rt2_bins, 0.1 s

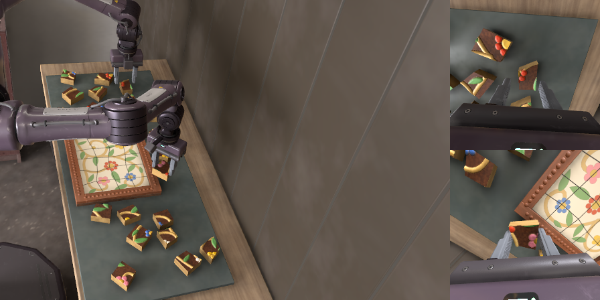R 553 -115 95, 0 -1 -100, -66 75 -1, 48. L 566 375 64, -1 0 -100, 100 -8 -1, 53. Base. Camera 96 -1156 1245, 40 63 -67, 91 -38 18

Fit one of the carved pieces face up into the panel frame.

0 120 132 128 128 127 160 167 128 128 128 128 128 128 132 128 128 128
